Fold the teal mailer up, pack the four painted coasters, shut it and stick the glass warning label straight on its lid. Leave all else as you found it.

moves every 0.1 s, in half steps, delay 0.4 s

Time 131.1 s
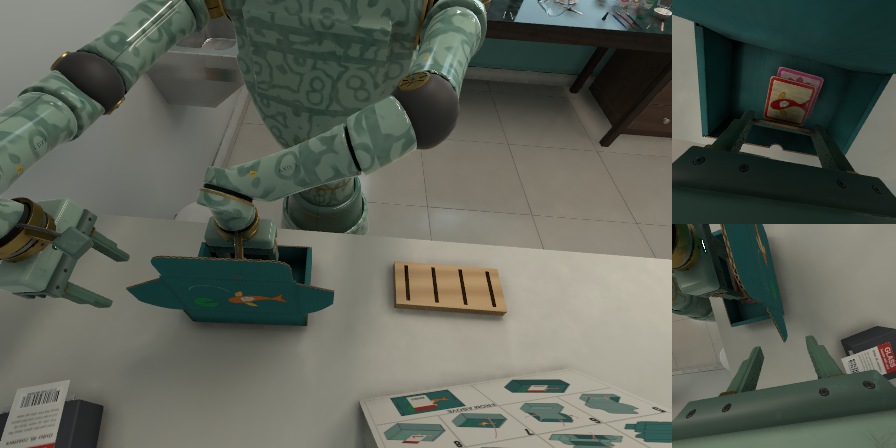C555 R423615305524597506498507400060e405581372 L464651330500600500400500502080e528567344

L500536479
L501538483
L501538489
L499526493
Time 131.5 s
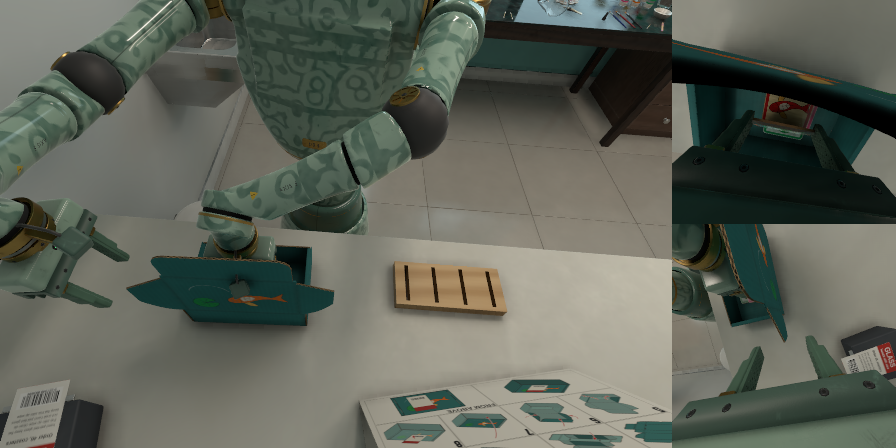C555 R423615305524597506498507400060e405581372 L464656324500600501400500502080e527573345

L500514497
L500506500
hold
hold
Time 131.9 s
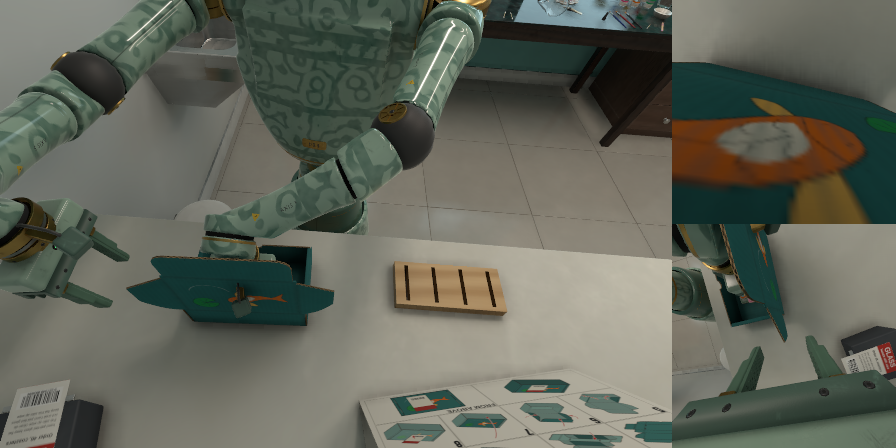C555 R423615305524597506498507400060e405581372 L464664320500600501400500502080e524580346

L501506501499500499516
hold
hold
L503506500
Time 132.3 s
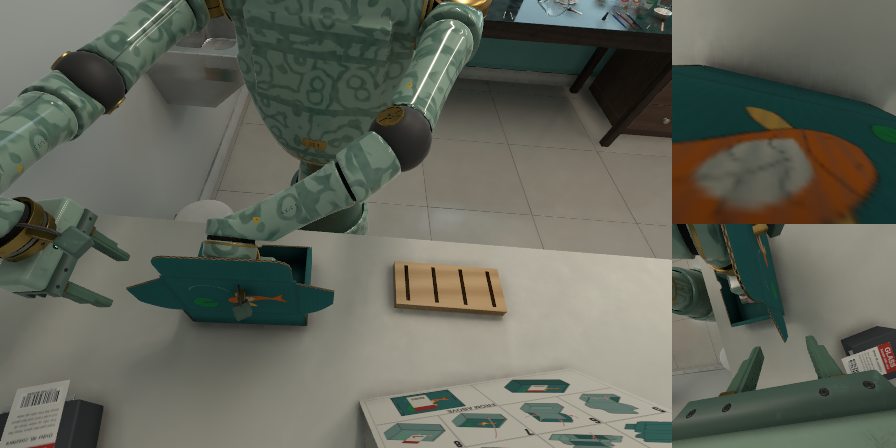C555 R424615305524597506498507400060e405581372 L464665320499600500400499502080e524581347

L503490500
R501500501 L503462503500500497500
R501498504 L501426507e510442491
R502498506497500500500 L502398509e515424490
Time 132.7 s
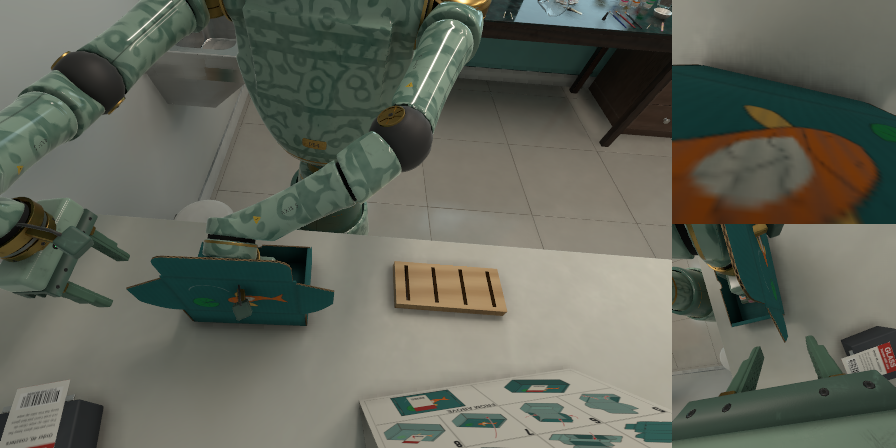C555 R423615305524597506498507400060e405581372 L464665320499600500400499503095e524581347

R502498506 L509388516500502500500e525418489
R502500506 L520390525500508500500e539418490
R502500506 L534400526499524501495
R502500506497500500500 L545418521496546504500
